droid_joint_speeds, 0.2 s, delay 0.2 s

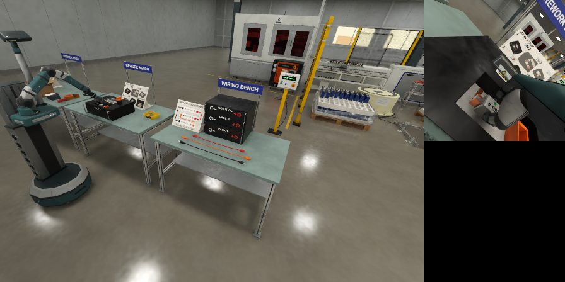R joints -77 43 94 5 -7, 190 628 915, 7 0 -100, 13 99 1, 12, tips 15 26 124, 16 62 125, 6 45 63. Torso joints 652. Base. Camera 2105 -958 1804, -25 81 -53, 94 33 6

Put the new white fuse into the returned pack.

[0.00, -0.05, 0.01, 0.04, 0.00, 1.00, 0.000, 0.000, 0.000, 0.000, 0.000, 0.000, 0.000, 0.000, 0.000, 0.001, 0.000, 0.000, 0.00]
